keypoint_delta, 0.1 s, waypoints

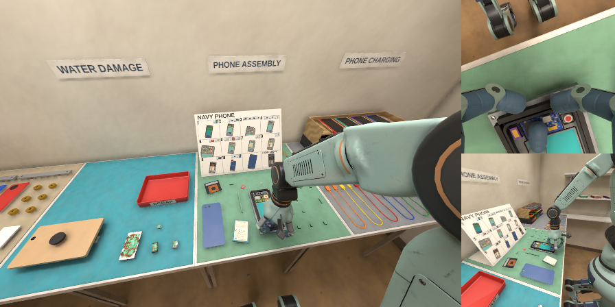R 150 561 249, -3 99 -15, -75 8 65, 26, tips 0 -21 132, 18 11 133, -18 10 132. Base. Camera 576, 0 64 77, 100 0 0

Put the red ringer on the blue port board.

R503489504494500504501499498i500500500m500500500 B500500500
